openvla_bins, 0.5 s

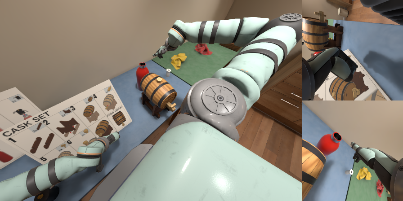R 75 -239 608, 9 57 82, -46 -70 54, 0, tips 54 80 67, 20 68 88, 4 71 93. L -214 200 556, -43 21 88, -76 43 -48, 0, tips 18 -37 67, 15 -40 104, 5 -37 63. Base. Head -49 52. Camera 626, 5 -59 -81

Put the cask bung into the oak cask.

done
